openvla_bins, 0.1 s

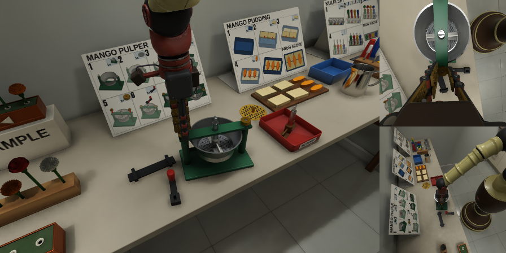R -17 7 537, 8 75 66, 22 63 -74, 25. Base. Camera 506, -7 -75 -65

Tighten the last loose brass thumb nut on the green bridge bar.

128 127 128 128 128 128 81 128 128 128
